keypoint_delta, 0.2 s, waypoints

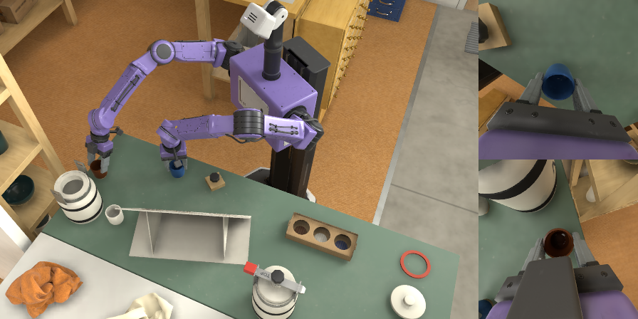R -556 1423 1009, -23 90 -36, -85 0 53, 56. L -250 1427 1009, 0 100 0, -99 0 -13, 56. Base. Camera 1485, 0 81 59, 100 0 0

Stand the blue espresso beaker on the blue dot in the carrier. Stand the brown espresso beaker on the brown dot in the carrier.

R501500500490499506508499494 L502499500510500502487500499
